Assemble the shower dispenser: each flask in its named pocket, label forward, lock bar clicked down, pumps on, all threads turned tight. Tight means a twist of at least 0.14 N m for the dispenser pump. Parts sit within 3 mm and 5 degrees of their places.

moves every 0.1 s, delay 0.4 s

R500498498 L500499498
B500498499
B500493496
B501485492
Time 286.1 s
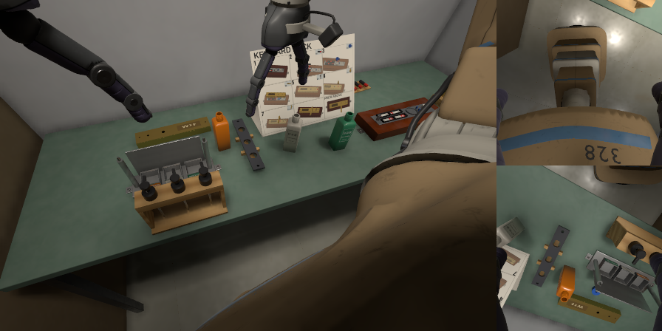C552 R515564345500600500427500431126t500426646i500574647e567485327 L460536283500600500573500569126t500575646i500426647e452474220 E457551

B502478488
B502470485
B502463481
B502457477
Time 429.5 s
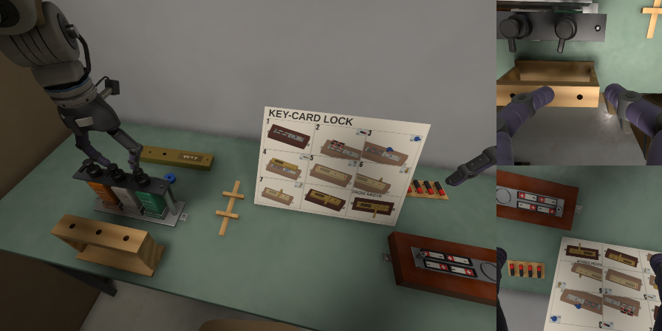C549 R593565299500600500400500505126t500426646i500574647e618486249 L435586326500600500599500486045t500531646i500469646e398502288 E503549

done
